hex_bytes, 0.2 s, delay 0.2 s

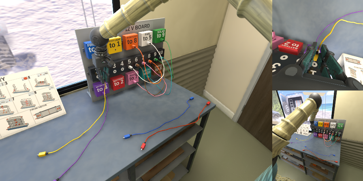R -193 378 709, -10 99 14, -82 0 -57, 14. Camera 1439, -1 55 84, 100 3 0

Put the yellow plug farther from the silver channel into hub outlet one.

7908048157F97DB803FFE
